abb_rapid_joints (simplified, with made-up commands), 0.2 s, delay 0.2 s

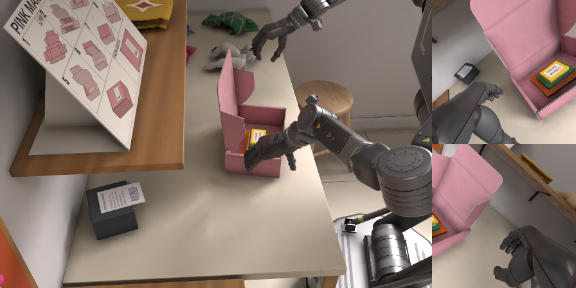R joints 57 69 -68 119 40 -44 47, 484 -254 980, 25 8 -97, 92 29 26, 34, tips 15 22 124, 21 71 125, 4 72 125, -12 73 122, -27 74 109. L joints 78 56 -101 119 39 -54 77, 440 180 908, -3 -12 -99, -99 10 1, 96, tips 15 11 123, 21 -105 124, 4 -105 125, -12 -105 122, -28 -101 104. Torso joints 352. Base. Camera 441 1062 1750, 13 -74 -66, -99 -15 -2
T_ROB_R: MoveAbsJ [56.6,69.4,-68.2,119.0,40.0,-44.2,46.6], v10, fine, tool0;
T_ROB_R: g_MoveTo 34.3;
T_ROB_R: Set_thumb [14.9,22.2,124.4];
T_ROB_R: Set_index [20.8,71.5,125.2];
T_ROB_R: Set_middle [3.8,71.5,124.9];
T_ROB_R: Set_ring [-12.4,72.6,121.7];
T_ROB_R: Set_little [-27.0,74.2,109.0];
T_ROB_L: MoveAbsJ [77.9,56.5,-101.0,118.8,38.8,-54.4,77.0], v10, fine, tool0;
T_ROB_L: g_MoveTo 96.0;
T_ROB_L: Set_thumb [14.5,11.0,123.0];
T_ROB_L: Set_index [21.3,-104.9,124.2];
T_ROB_L: Set_middle [3.7,-105.3,125.2];
T_ROB_L: Set_ring [-12.4,-104.5,121.8];
T_ROB_L: Set_little [-27.7,-101.3,103.9];
Set_torso [351.5];
Set_base [0.0,0.0,0.0];

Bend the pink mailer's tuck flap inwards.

T_ROB_R: MoveAbsJ [63.2,58.6,-63.4,123.2,34.6,-66.8,58.1], v300, fine, tool0;
T_ROB_R: g_MoveTo 26.3;
T_ROB_R: Set_thumb [15.1,31.3,123.3];
T_ROB_R: Set_index [20.8,68.0,125.2];
T_ROB_R: Set_middle [3.8,69.4,124.9];
T_ROB_R: Set_ring [-12.4,69.6,121.7];
T_ROB_R: Set_little [-27.0,72.2,109.0];
T_ROB_L: MoveAbsJ [79.7,59.9,-103.7,106.2,67.2,-28.4,49.9], v300, fine, tool0;
T_ROB_L: Set_thumb [14.6,12.1,122.5];
T_ROB_L: Set_index [21.2,-105.7,123.8];
T_ROB_L: Set_middle [3.7,-105.8,125.0];
T_ROB_L: Set_ring [-12.4,-106.8,121.8];
T_ROB_L: Set_little [-28.3,-103.1,103.2];
Set_base [-0.1,-0.1,0.0];
